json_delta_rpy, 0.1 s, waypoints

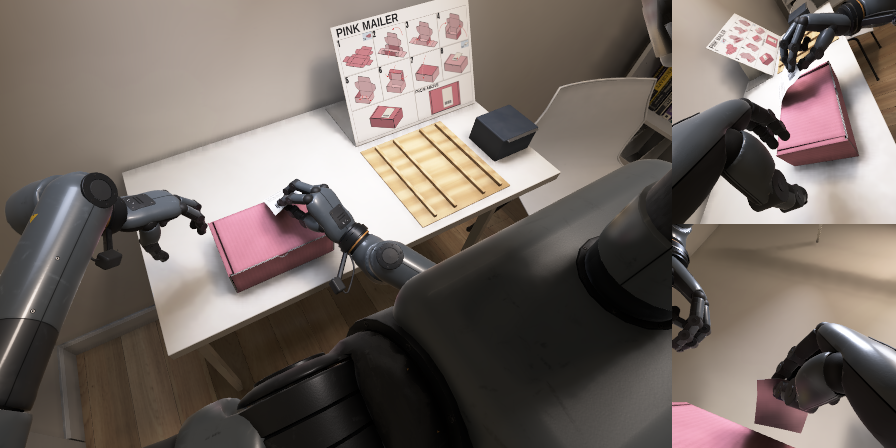R 496 90 928, 81 46 -37, 42 -1 91, 0, tips 16 42 123, 24 53 125, 6 57 123, -14 43 57. L 505 295 939, 2 -3 -100, -39 92 -4, 60, tips 17 -8 124, 27 -85 125, 6 -85 125, -13 -40 67. Base. Camera 42 225 1501, 52 -28 -81, -48 -88 0

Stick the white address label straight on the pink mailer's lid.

{"right": {"position": {"x": -12.5, "y": 1.1, "z": -33.9}, "rotation": {"roll": 0.0, "pitch": 0.2, "yaw": 0.2}, "grip": 0.01, "thumb": {"thumb_x": 1.0, "thumb_y": 4.5, "thumb_z": -1.5}, "index": {"index_x": 0.0, "index_y": -4.6, "index_z": -1.3}, "middle": {"middle_x": 0.0, "middle_y": -1.4, "middle_z": -0.6}, "ring": {"ring_x": 0.2, "ring_y": 0.1, "ring_z": 0.0}}, "left": {"position": {"x": 27.2, "y": -66.0, "z": -8.2}, "rotation": {"roll": 1.8, "pitch": 0.9, "yaw": -3.2}, "thumb": {"thumb_x": 0.2, "thumb_y": 0.1, "thumb_z": -0.4}, "index": {"index_x": -0.2, "index_y": -0.1, "index_z": 0.6}, "middle": {"middle_x": 0.0, "middle_y": -0.2, "middle_z": 0.0}, "ring": {"ring_x": -0.2, "ring_y": 0.1, "ring_z": -0.5}}, "base": {"forward": 0.5, "left": 0.0, "turn_left": 0.0}}
